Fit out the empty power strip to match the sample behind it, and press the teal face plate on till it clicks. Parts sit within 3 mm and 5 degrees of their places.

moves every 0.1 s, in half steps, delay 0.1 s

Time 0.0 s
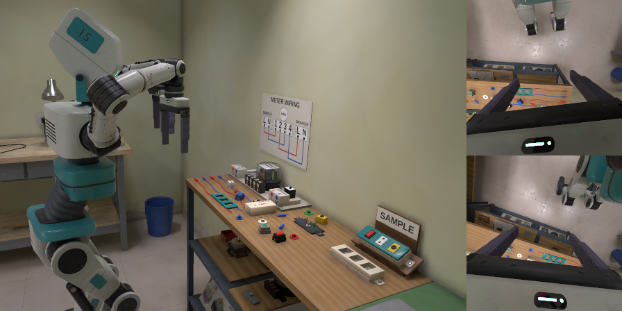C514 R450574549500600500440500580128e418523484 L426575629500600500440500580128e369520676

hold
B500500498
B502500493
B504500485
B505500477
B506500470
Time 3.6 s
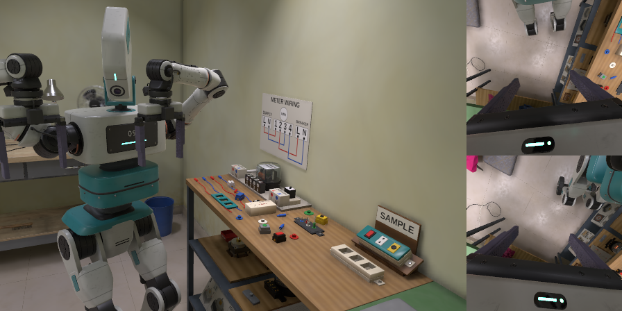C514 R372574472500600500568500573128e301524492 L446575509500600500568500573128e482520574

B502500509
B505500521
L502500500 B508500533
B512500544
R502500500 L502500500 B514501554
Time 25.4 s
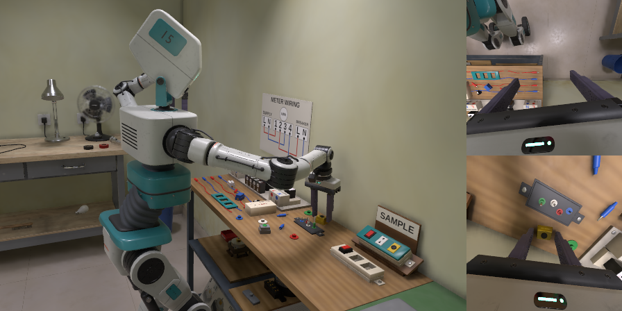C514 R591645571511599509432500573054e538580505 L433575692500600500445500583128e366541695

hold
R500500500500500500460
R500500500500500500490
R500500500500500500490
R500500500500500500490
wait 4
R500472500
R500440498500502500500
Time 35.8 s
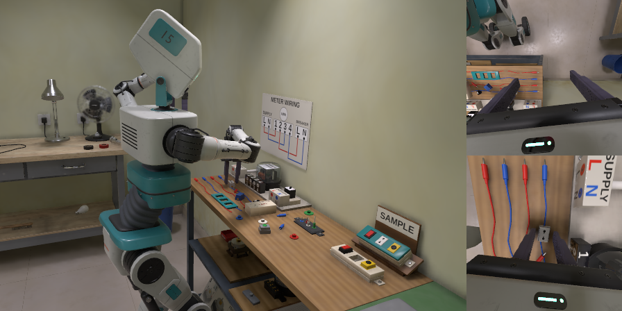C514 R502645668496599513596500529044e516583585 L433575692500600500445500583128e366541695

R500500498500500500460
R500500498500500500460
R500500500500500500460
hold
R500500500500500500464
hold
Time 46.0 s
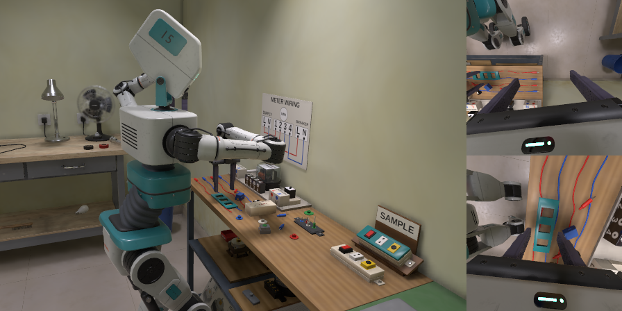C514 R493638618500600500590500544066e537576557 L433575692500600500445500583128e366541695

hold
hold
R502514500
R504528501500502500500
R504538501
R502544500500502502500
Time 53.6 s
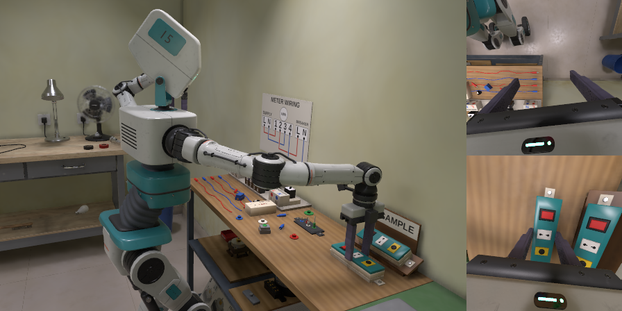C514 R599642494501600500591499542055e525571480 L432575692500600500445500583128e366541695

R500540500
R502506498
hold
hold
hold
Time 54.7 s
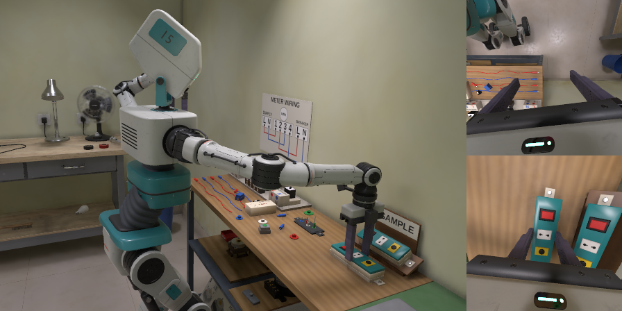C514 R599642494501600500591499542055e525571479 L433574692500600500445500583128e366541695

hold
hold
R500500500500500500500
hold
hold
hold
R500500500500500500515
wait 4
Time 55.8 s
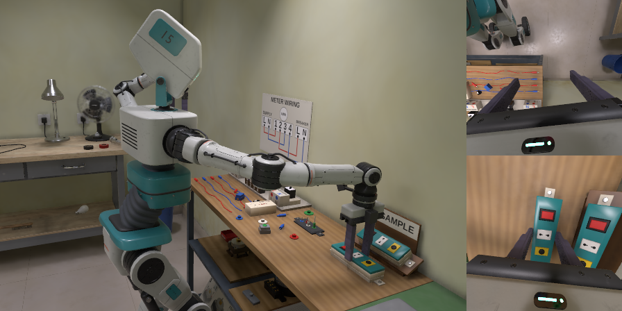C514 R599642494501600500591499542070e525571479 L433575692500600500445500583128e366541695

hold
R500498500500500500506
R500478500500500502500
R500452500500500502524
R492424498501500496500
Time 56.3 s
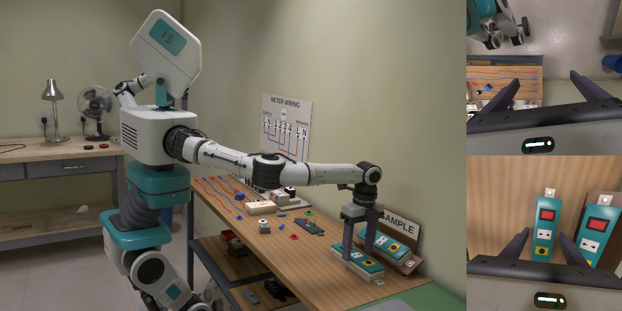C514 R599640494501600500591499542076e525571479 L433575692500600500445500583128e366541695

R484406497502500490500
R473406494503500484500
R464420495504500480500
R463444492503500486500
R471466494501500494500
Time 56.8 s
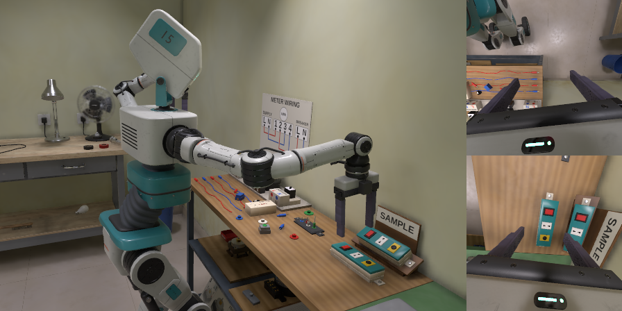C514 R594618493512599502590488542100e515566469 L433575692500600500445500583128e366541695

R484484499
hold
hold
hold
hold
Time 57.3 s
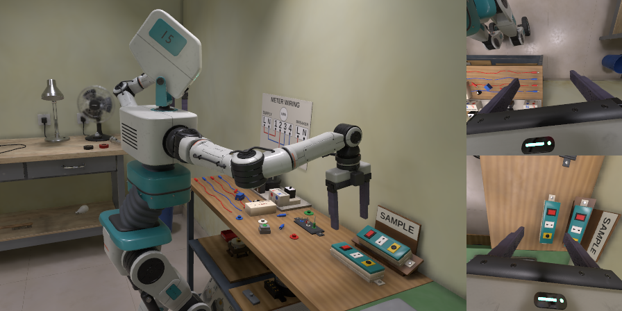C514 R589613492515599503590485541100e511565466 L433575692500600500445500583128e366541695

hold
hold
hold
hold
hold
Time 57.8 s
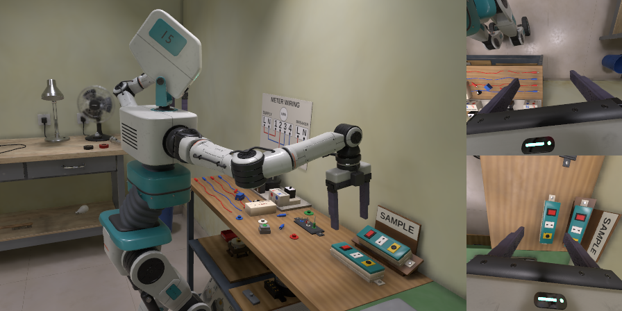C514 R589613492515599503590485541100e511565466 L433575692500600500445500583128e366541695

hold
hold
hold
hold
hold
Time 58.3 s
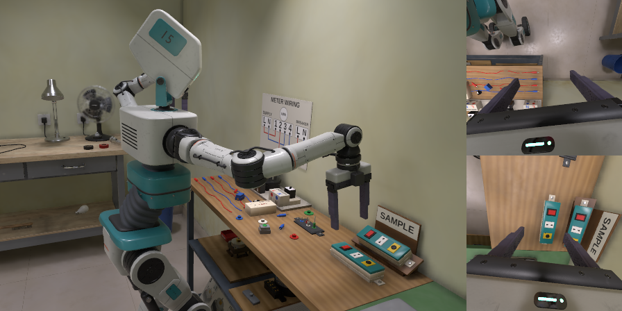C514 R589613492515599503590485541100e511565466 L433575692500600500445500583128e366541695

done
